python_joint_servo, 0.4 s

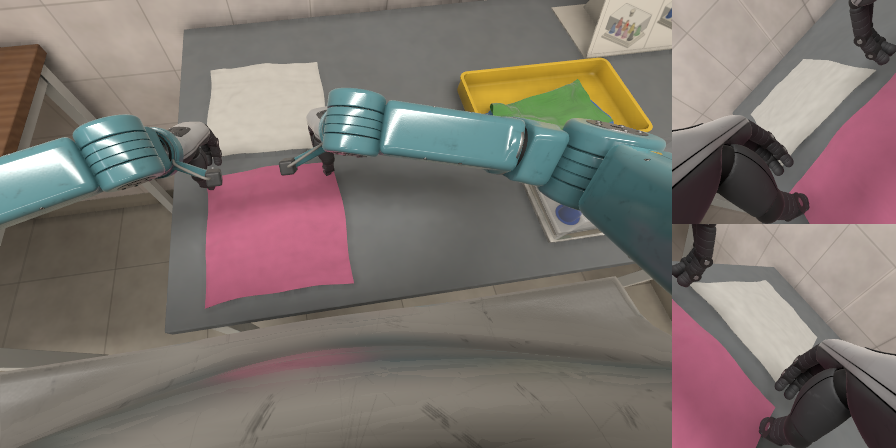R joints 57 23 -76 108 20 -85 71, 469 -39 56, -1 1 -100, 99 11 -1, 35, tips 15 22 124, 21 71 125, 4 72 125. L joints 61 47 -81 118 27 -70 70, 469 162 58, 1 -1 -100, -99 13 -1, 34, tips 15 -22 125, 21 -71 126, 4 -71 125. Torso joints 332. Base. Head -9 66. Camera 118 -9 544, 40 -6 -91, -15 -99 0
right.servo_j([0.989, 0.405, -1.321, 1.878, 0.356, -1.476, 1.232])
right.gripper.move(0.035)
right.move_thumb(0.015, 0.022, 0.124)
right.move_index(0.021, 0.071, 0.125)
right.move_middle(0.004, 0.072, 0.125)
left.servo_j([1.070, 0.822, -1.413, 2.053, 0.466, -1.223, 1.224])
left.gripper.move(0.034)
left.move_thumb(0.015, -0.022, 0.125)
left.move_index(0.021, -0.071, 0.126)
left.move_middle(0.004, -0.071, 0.125)
torso.move(0.332)
base.move(0.000, 0.000, 0.000)
head.move(-0.150, 1.149)

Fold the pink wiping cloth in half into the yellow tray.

right.servo_j([0.935, 0.341, -1.353, 1.782, 0.261, -1.492, 1.336])
right.gripper.move(0.034)
right.move_index(0.021, 0.072, 0.125)
left.servo_j([1.011, 0.778, -1.453, 1.996, 0.347, -1.252, 1.362])
left.move_thumb(0.015, -0.021, 0.125)
left.move_middle(0.004, -0.072, 0.126)
head.move(-0.151, 1.149)
